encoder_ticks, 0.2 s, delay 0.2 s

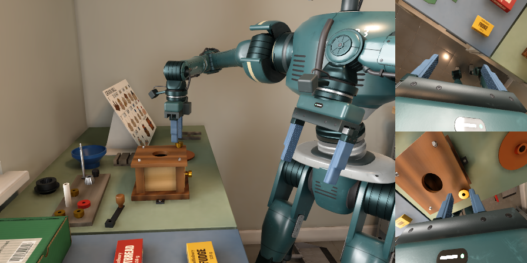R joints 112 110 -121 135 -103 89 83, 247 -406 153, 1 -1 -100, -82 -57 0, 38. L joints 88 40 -85 136 -106 89 75, 350 93 232, 30 -11 -95, -34 -94 0, 102. Torso joints 440. Base. Camera 845 333 444, -66 -70 -28, -73 68 0
3324,3295,676,3587,881,3055,2994,38,3047,2507,1086,3596,842,3066,2902,102,440,0,0,2048

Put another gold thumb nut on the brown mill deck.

3325,3107,721,3395,941,3013,2805,38,3047,2507,1086,3596,842,3066,2902,102,440,0,0,2048
